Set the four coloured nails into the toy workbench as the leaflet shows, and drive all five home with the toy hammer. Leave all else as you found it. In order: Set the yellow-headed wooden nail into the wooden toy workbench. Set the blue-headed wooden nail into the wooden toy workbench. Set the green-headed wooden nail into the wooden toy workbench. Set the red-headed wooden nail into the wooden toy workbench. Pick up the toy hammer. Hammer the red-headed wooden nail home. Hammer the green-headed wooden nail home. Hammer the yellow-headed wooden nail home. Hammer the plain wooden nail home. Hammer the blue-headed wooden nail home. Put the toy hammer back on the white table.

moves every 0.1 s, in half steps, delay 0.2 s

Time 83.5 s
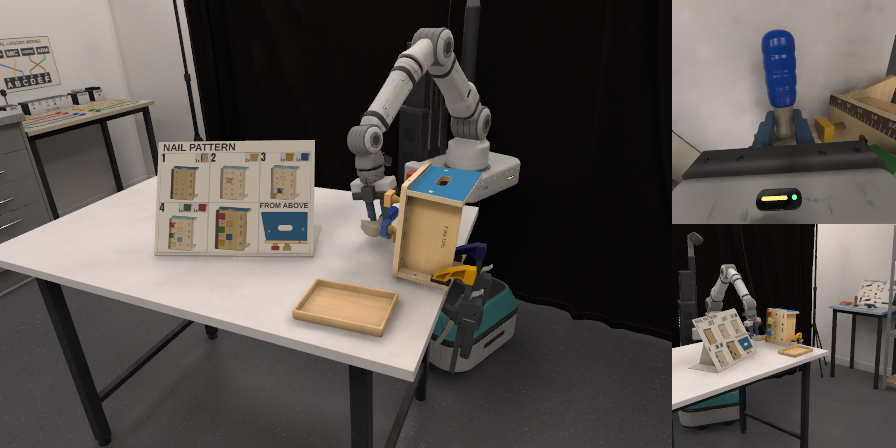C526 R522633523517598491587481455026e564527590

R515500492
R466494518
R430482532
R429448516
R454412485
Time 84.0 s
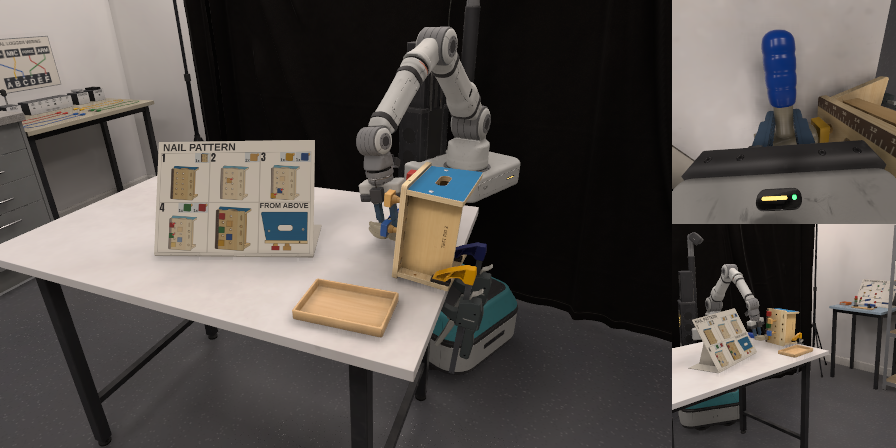C526 R525633522517598492587481455026e563527590

R474392464
R481394462
R485414470
R491440478
R496470488
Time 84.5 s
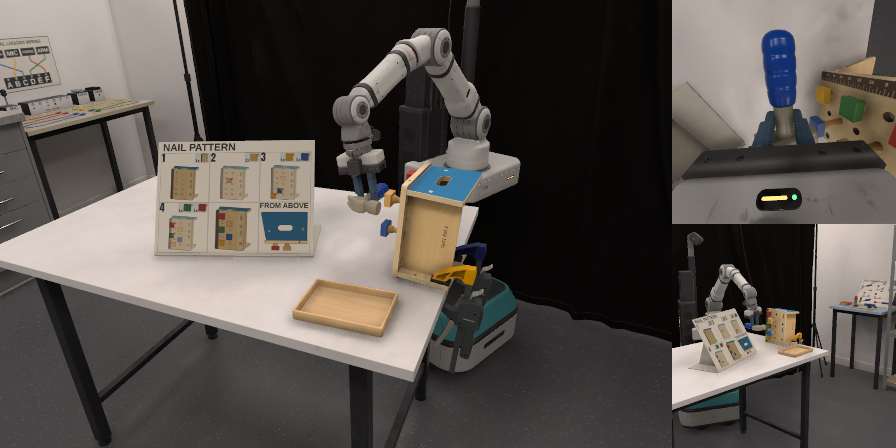C526 R514609516517598492587481455026e562527590

R499490496
hold
hold
R534504480
R563506464
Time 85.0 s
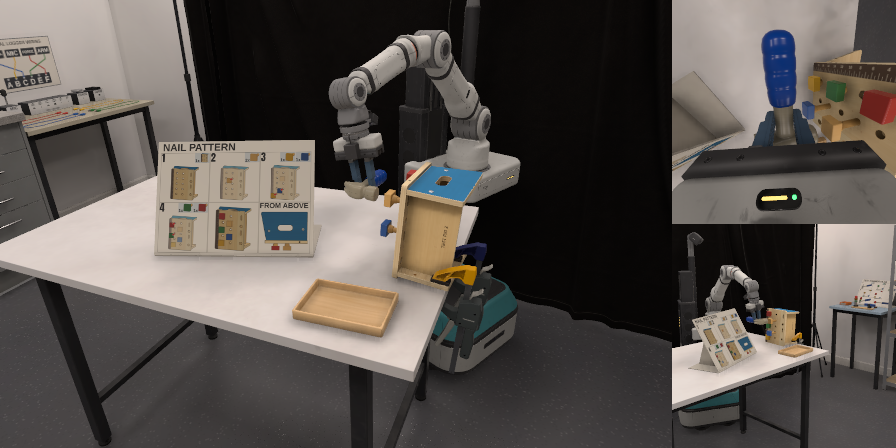C526 R514603514517598492587481455026e562528590

R552504471
R515500492
R480498510
R469496517
R505498497
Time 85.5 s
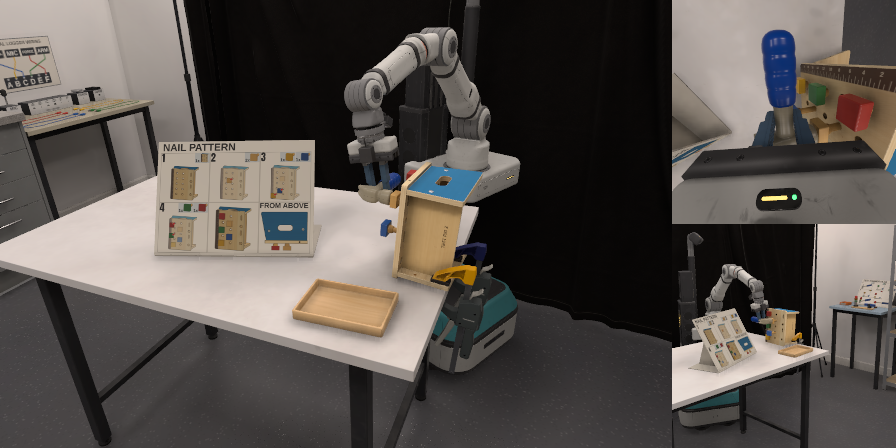C526 R520604510517598492587481455026e566527588

R554504472
R554504472
R515500492
R464500520
R428508537
